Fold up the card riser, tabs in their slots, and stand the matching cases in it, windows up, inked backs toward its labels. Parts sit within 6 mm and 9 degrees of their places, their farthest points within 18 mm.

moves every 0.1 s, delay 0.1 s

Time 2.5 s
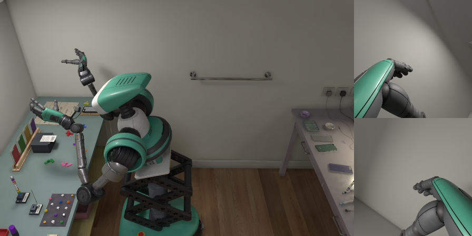C538 R347717669410486542543487589096t515488623i521606624m504606625r487607622l472604602e393806656 L333736583446482582571542556096t515512623i521394624m504394625r487393622l472396602e393819503

hold
R501497500e499501491 L501496500
R502490500e498500476 L502489500e502490499
R504482500500500501500e500494466 L503481500500500501500e505481498
R504476499e502487463 L503476499e507475498
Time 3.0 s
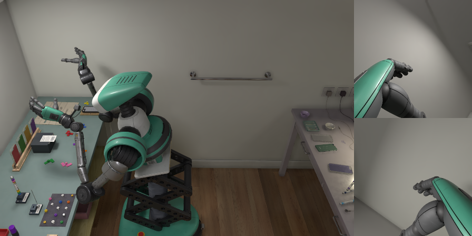C538 R347714669410486541543487589096t515488623i521606624m504606625r487607622l472604602e392806651 L334732583446482582571543556096t515512623i521394624m504394625r487393622l472396602e393817503

R502473500e502481464 L503473499e506472499
R500475500e504480470 L501475500500500500500e506473499
R500479500e507481477 L499479500e507474498
R499481500e509482481 L499481500e508476497
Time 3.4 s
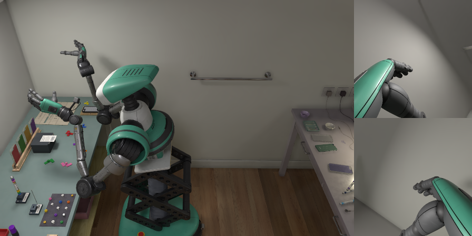C538 R348702668410485542543487589096t515488623i521606624m504606625r487607622l472604602e393798636 L335721583447481582571543556096t515512623i521394624m504394625r487393622l472396602e395805503

R499481500e509481482 L500481500e508476497
R500481500e509480481 L500481500e507476498
R499481500e508480481 L500481500e507476498
R499481500e508479480 L499481500e506476498
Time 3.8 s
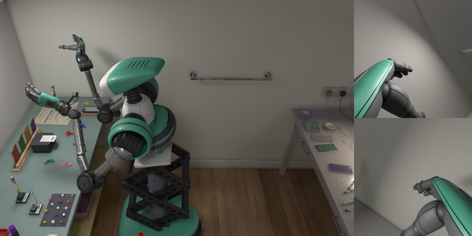C538 R348694669410485542543487589096t515488623i521606624m504606625r487607622l472604602e396790628 L334712583447481582571543556096t515512623i521394624m504394625r487393622l472396602e398795502

R498482500e508479479 L498482500500500499500e506477499
R498485500500500499500e510480478 L498485499e508479498
R498490500e512484478 L498490499e510482497
R498497500e509491480 L499497500e506490498
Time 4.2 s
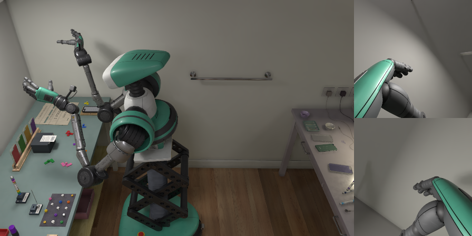C538 R347687669410486541543487589096t515488623i521606624m504606625r487607622l472604602e400781619 L334705583447482583571543556096t515512623i521394624m504394625r487393622l472396602e401785501

Re503498488
hold
hold
hold
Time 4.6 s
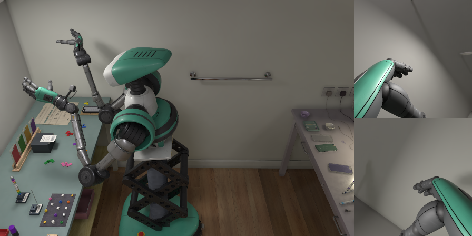C538 R346687669410486542543487589096t515488623i521606624m504606625r487607622l472604602e402779613 L333706583446482582571543556096t515512623i521394624m504394625r487393622l472396602e403783501

R497500495501498498500e500501509 L501502502497500499500
R490502489503495495500e501504520 L500507504494501499500
R480505482505492492500e501504531 L497514508490501499500
R472508477506489489500e500501539 L496519511487502498500
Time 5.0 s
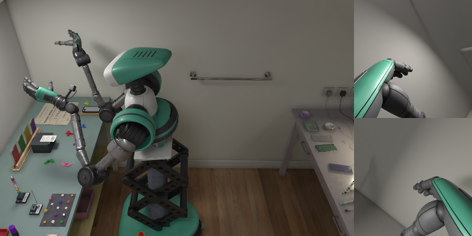C538 R343688665408489537538482591096t515488623i521606624m504606625r487607622l472604602e402780618 L333708584447488584572545552096t515512623i521394624m504394625r487393622l472396602e402781499

R470509475507488487500e500497543 L496521512486502497500
R471509474507487487500e499493543 L497522512485502497500
R472510474507487487500e499491538 L497521511485502498500
R473513474508488487500e499492525 L497521510485503498500
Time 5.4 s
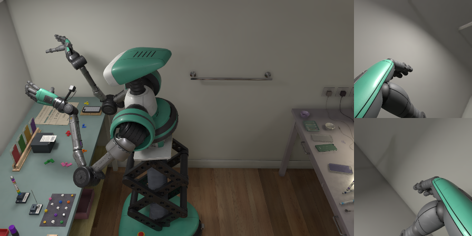C538 R330693654402504520517468593096t515488623i521606624m504606625r487607622l472604602e402779635 L331718590449508586575552540096t515512623i521394624m504394625r487393622l472396602e400777494

R475515474508488486500e499495511 L498522510485503498500
R476516473508488486500e499497503 L499523509485503498500
R478517474508488487500e499498502 L499522508485504498500
R480519475508488487500 L499522507485504499500
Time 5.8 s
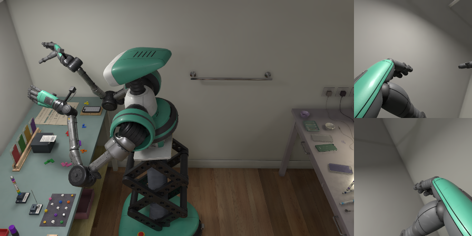C538 R319701642403523505494456589096t515488623i521606624m504606625r487607622l472604602e402776641 L331729594453528584578558524096t515512623i521394624m504394625r487393622l472396602e397771489

R482522476508488487500 L500523507485504499500
R483522477509489487500 L500523506486505499500
R485524478509489487500 L501523505486505499500
R487524479508489487500 L501523504486505499500
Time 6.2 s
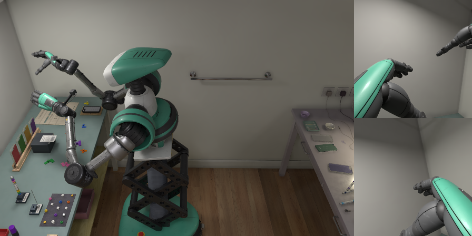C538 R311711631409542493470448580096t515488623i521606624m504606625r487607622l472604602e402776642 L331740597459546579580560506096t515512623i521394624m504394625r487393622l472396602e395766485

R489526480508489486500 L502522504486506499500e494482492
R490527481509489487500 L502522502486506500500e494481492
R492529482509489487500 L503522501486506500500
R493529483508489487500e501498506 L503523501486507500500
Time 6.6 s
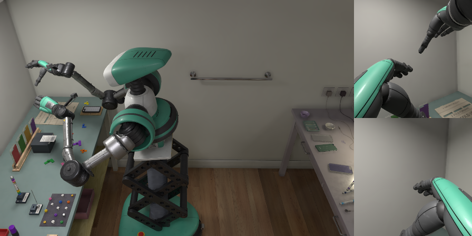C538 R307724622421560486447447567096t515488623i521606624m504606625r487607622l472604602e402776643 L331751598466562570580559487096t515512623i521394624m504394625r487393622l472396602e392759482

R495529484508489486500 L504522500487507500500
R497530486508489487500 L504521499487507500500
R499531487508489487500 L504521498487508500500
R500531489508489487500 L504521497487509500500
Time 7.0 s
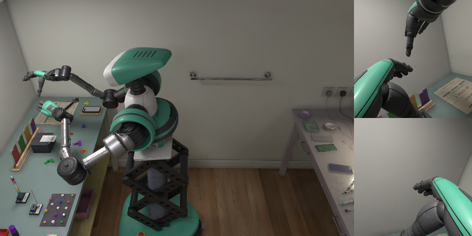C538 R305738615438576482428453550096t515488623i521606624m504606625r487607622l472604602e402775645 L333761598472575560577555467096t515512623i521394624m504394625r487393622l472396602e391753480

R501532490508489486500 L505521497488509500500
R503532491508489486500 L505521496488509500500
R505532492507489487500 L505520495488510500500
R506532494507488487500 L506519494489510500500e497479497
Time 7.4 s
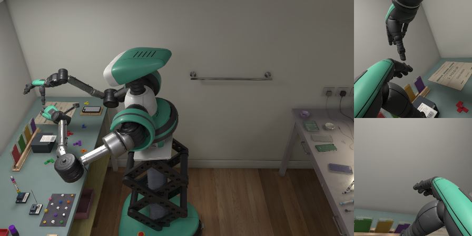C538 R307753611458589484412464532096t515488623i521606624m504606625r487607622l472604602e403775646 L335771596479585548571547447096t515512623i521394624m504394625r487393622l472396602e390747479

R507532495507488486500 L506519493489510500500
R509531496506489486500 L506518493489511500500
R511531498506489486500 L507518492490512501500
R512531500506488486500 L507517492491512501500
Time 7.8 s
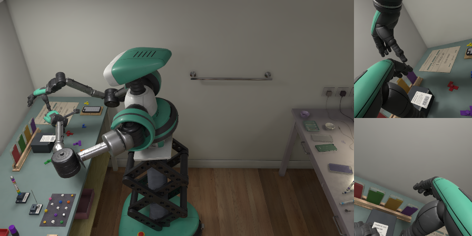C538 R311768609480597488403481513096t515488623i521606624m504606625r487607622l472604602e404775648 L338780592486592537561537430096t515512623i521394624m504394625r487393622l472396602e389738478

R514530501505488486500 L507516491492512501500
R515530502504488486500 L507515490492513501500
R516529502504488486500 L506515489492513500500
R515528503504489487500 L506513490493513500500
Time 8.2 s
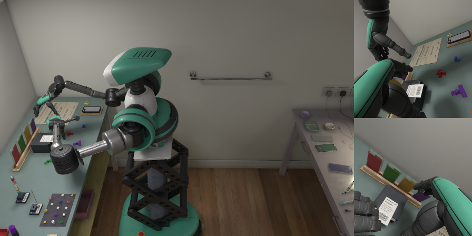C538 R318781610503600493400502494096t515488623i521606624m504606625r487607622l472604602e405776649 L341788588490596527546529416096t515512623i521394624m504394625r487393622l472396602e388733477

R512522502504491490500 L506510493495510501500
R508515502503494493500 L504507495496507501500e500499500
R504507501501497496500 L503504497498504500500e500498500
hold
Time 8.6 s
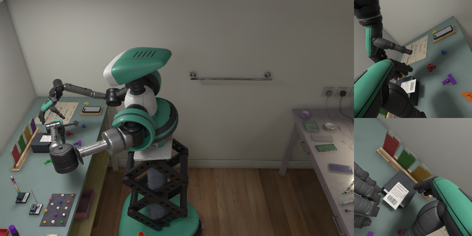C538 R323790611517599499403516483096t515488623i521606624m504606625r487607622l472604602e406776650 L343792584492597521534523409096t515512623i521394624m504394625r487393622l472396602e388732477

L500499500
hold
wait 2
B502498500
B506491499
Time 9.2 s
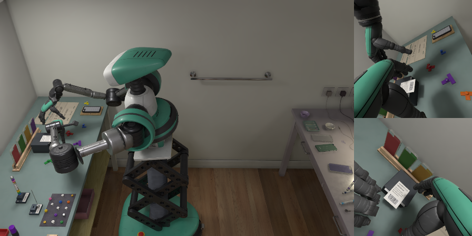C538 R323790611517599499403517483096t515488623i521606624m504606625r487607622l472604602e406776650 L343792584492597521533523408096t515512623i521394624m504394625r487393622l472396602e388731477

B513481499
B520471498
B526463497
B530457496
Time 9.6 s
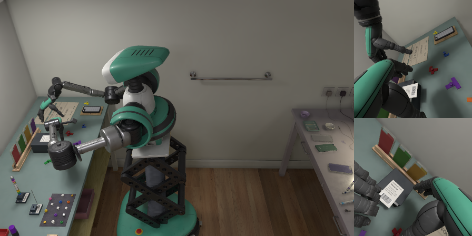C538 R319789618517599500403516483096t515488623i521606624m504606625r487607622l472604602e401776658 L339791591492597522533523408096t515512623i521394624m504394625r487393622l472396602e383731485

B533453497
B535451497
B535451496
B534452496
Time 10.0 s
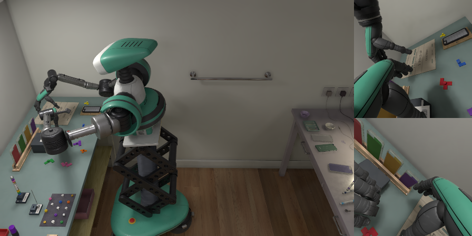C538 R306790641517599499403517484096t515488623i521606624m504606625r487607622l472604602e389776679 L325792614493597522532523408096t515512623i521394624m504394625r487393622l472396602e369731506

B531456497
B527462497
R502498498 B521469497
B515478498
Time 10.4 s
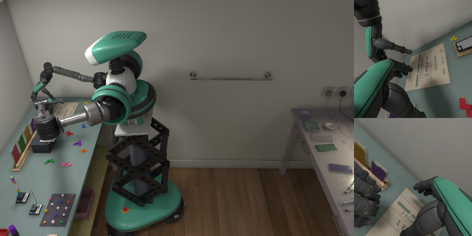C538 R293790663517598498403517485096t515488623i521606624m504606625r487607622l472604602e377776699 L312792636493597521531522408096t515512623i521394624m504394625r487393622l472396602e355731527

B509488500
hold
hold
hold
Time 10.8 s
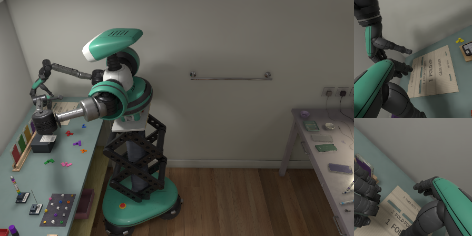C538 R289790670517598498403517485096t515488623i521606624m504606625r487607622l472604602e373776706 L308792642493597521531522408096t515512623i521394624m504394625r487393622l472396602e351731534

hold
hold
hold
hold
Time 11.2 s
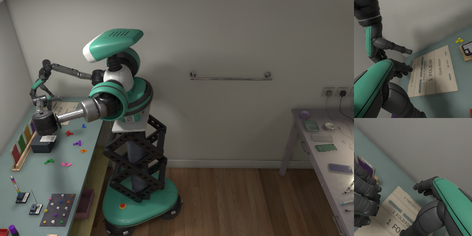C538 R290790669517599499403517485096t515488623i521606624m504606625r487607622l472604602e373776706 L309792642493597522531523408096t515512623i521394624m504394625r487393622l472396602e351731533

hold
hold
Lt514491502i501494498m500497500
Lt545465498i502482491m500486497r499494498l499499499
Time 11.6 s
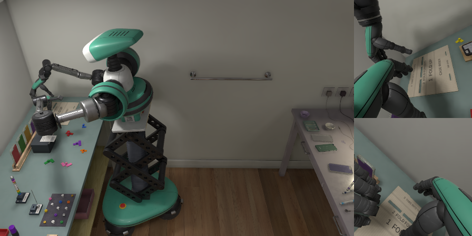C538 R290790669517599499403517485096t515488623i521606624m504606625r487607622l472604602e373776706 L309792642493597522531523408096t515512623i521394624m504394625r487393622l472396602e351731533

Lt559435481i504473484m500477494r498484493l497496498
Lt539415461i504470477m500466485r496470483l492489492
Lt499420454i503482484m500472484l490481483
Lt479449469m501480484r497481485l492487488
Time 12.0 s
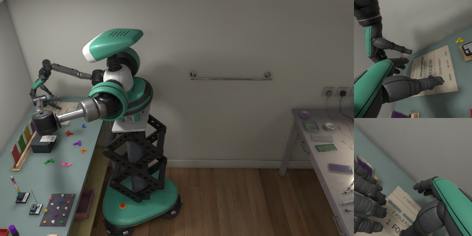C538 R289790669517599499403517485096t515488623i521606624m504606625r487607622l472604602e373776706 L309792642493597522531523408066t579449605i525367608m504367618r485375614l468392600e351731533

Lt482478487m501492492r499491491
Lt491494498i501503503m500503503l499500499
Lt495505508i502510509m500543523r501521515l500506505
Lt490513515i502522517m500594507r504575518l505541517
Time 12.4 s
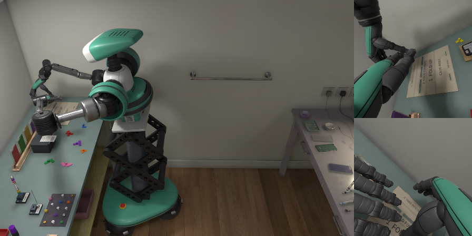C538 R289790669517599499403517485096t515488623i521606624m504606625r487607622l472604602e373776706 L309792642493597522531523408029t559399576i526360601m505350605r483356599l461380589e351731533

Lt482519516i502526517m501599459r507602481l514575498
Lt480516509m501560441r506574444l515571463
Lt485510504r503529448l504538453
Lt493504500i500503501l506507468
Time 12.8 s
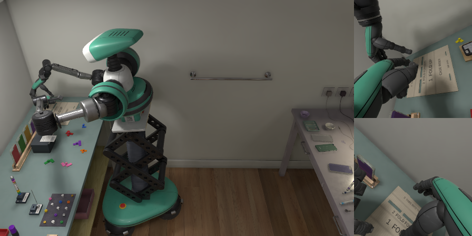C538 R289790669517599499403517485096t515488623i521606624m504606625r487607622l472604602e373776706 L309792642493597522531523408000t540416594i529387620m505460580r490461586l472456587e351731533

Lt498503501m500500494r500500494
Lm500499496r500499495l502499496
Ri499500500m500495500r500499500 Lm500499497
Ri497500500m500471496r500482501l500495503 Lt500501500
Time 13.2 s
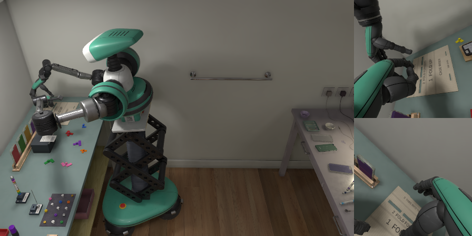C538 R289790669517599499403517485096t515488623i521606624m504606625r487607622l472604602e373776706 L309792642493597522531523408000t533421594i529390621m505460565r490463561l478463555e351731533

Ri496500500m501447477r501452490l503467506
Ri495500500m502449460r502439461l507440489
Rm502471456r502458450l507444459
Rr501485460l502473455
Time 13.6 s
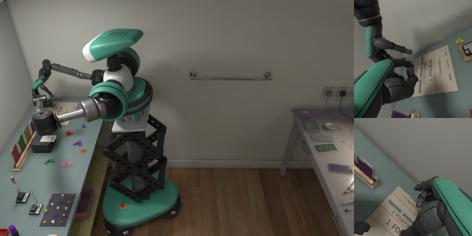C538 R289790669517599499403517485076t515488623i517605624m505553602r488555608l476566607e373776706 L309792642493597522531523408000t533422594i529390621m505460564r490463559l478463554e351731533

Rm500499490
Rm500499497l500501493
Rr501500498l501500498
Rr501500498l501500498
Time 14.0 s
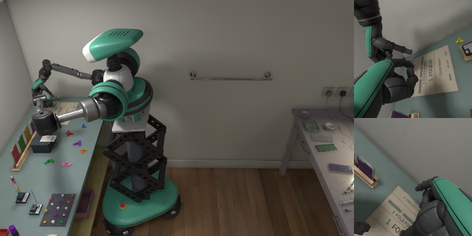C538 R289790669517599499403517485072t515488623i515605624m506544575r490540568l478539563e373776706 L309792642493597522531523408000t533422594i529390621m505460564r490463559l478463554e351731533

hold
Rr500500499l500500498
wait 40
R496505500t500505502i500489502 L500505500
R491511499t500511502i500483500 L501512500
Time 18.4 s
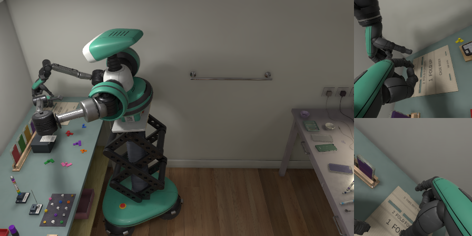C538 R289790669517599499403517485071t515488623i515605624m506543574r490540566l478539560e373776706 L309792642493597522531523408000t533422594i529390621m505460564r490463559l478463554e351731533

R485519499t500511501i500485496 L501520501
R480526499t500511500i500489489 L500527502
R477529499t500509495i501489484 L500530502
R477529499t500510489i500496493 L501531501e498511506
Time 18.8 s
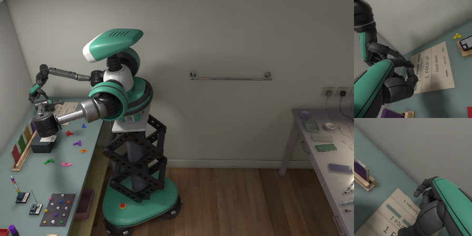C538 R282800669518598499403517485046t515502625i515583617m506543574r490540566l478539560e372776703 L309802642493597522531523408000t533422594i529390621m505460564r490463559l478463554e351735535

R477529498t501511483i501497494 L501529501
R478530498t500507490i500500499 L501528501500499500500
R479529498t499505502i501493496m500500499r500500499l500500499 L501527501
R481529499t499499501i500499498m500501500r499500500l501500500 L500525500
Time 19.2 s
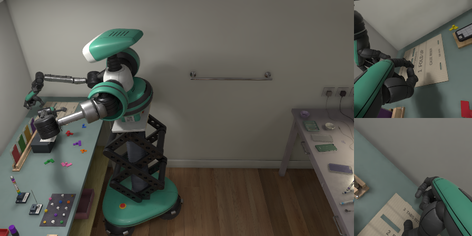C538 R272812668518598499403518485031t516515610i516578609m506543574r490540566l478539560e368774698 L309814643493597522532523408000t533422594i529390621m505460564r490463559l478463554e350741538

R487527499t500501499i500499500m500501500 L500522500
R493526499t501509493i501494498m500500498r500500498l500501498 L500520500
R497524500t501501495i500501500m500499500r501500500l500501500 L500519500500500501500
R499522500t500499497r500500501l500500501 L501517500e500506505
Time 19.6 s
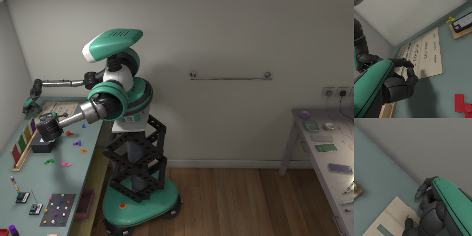C538 R267824668518598499403517485023t516520608i517572607m506544573r490540565l479539558e365773692 L309824643493597522532523408000t533422594i529390621m505460564r490463559l478463554e350746540

R500517500 L500513500
R500511500 L500508500
R500505500 L500505500
L500501500
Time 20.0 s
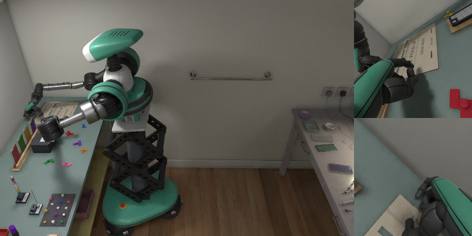C538 R267831668517599499403517485028t516517607i516577607m506543574r490540566l478539560e365773690 L309829643493597522531523408000t533422594i529390621m505460564r490463559l478463554e350749542

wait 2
R500500500
R501501499500499500500 L500501500
R501502499 L500502500
R502503499 L501504501
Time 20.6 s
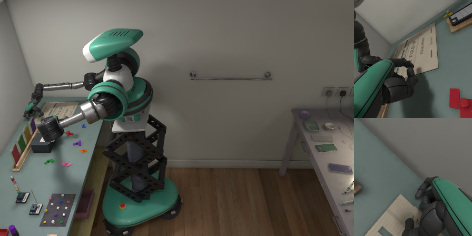C538 R267831668517599499403517485028t516517607i516577607m506543574r490540566l478539560e365773690 L309830643493597522531523408000t533422594i529390621m505460564r490463559l478463554e350749542

R502504498 L500504501
R502505498500499500500 L500505501
R502506499 L500505500500501500500
R501506499 L500505501
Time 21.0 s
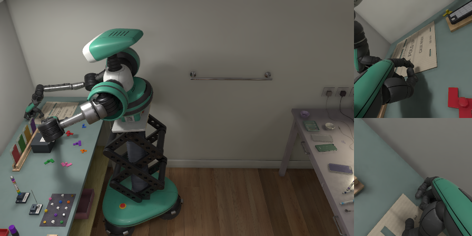C538 R268833667517599499403517484028t516517607i516577607m506543574r490540566l478539560e365774690 L309831643493597522531523408000t533422594i529390621m505460564r490463559l478463554e350751543

R501505499 L500503501
R500505500 L500502500
R500505501 L500502500
R500505500
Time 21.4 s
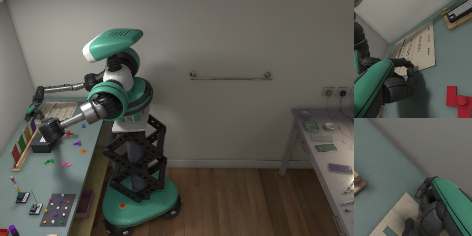C538 R268836667517599499403517483028t516517607i516577607m506543574r490540566l478539560e365774689 L309833644493597522530523407000t533422594i529390621m505460564r490463559l478463554e350752544

R501506500
R501499500
Ri499502502
hold
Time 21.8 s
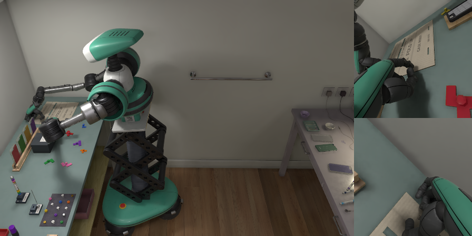C538 R268836667516599499403516483028t516517607i516577607m506543574r490540566l478539560e365774689 L309834644493597522530523408000t533422594i529390621m505460564r490463559l478463554e350752544

hold
hold
hold
R501501500i500501500 L499502500
R502501500500500499500 L499505500
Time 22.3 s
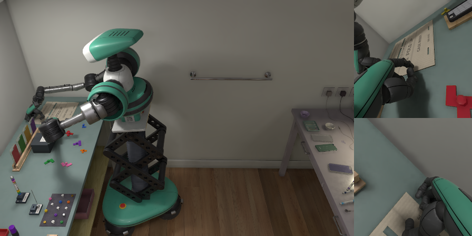C538 R268836667517599499403516483028t516517607i516577608m506543574r490540566l478539560e365774689 L309834644493597522530523408000t533422594i529390621m505460564r490463559l478463554e350752544

Ri500501500 L500507500
R502501500 L500509499
R502501500 L501510497
R502501501 L502510495
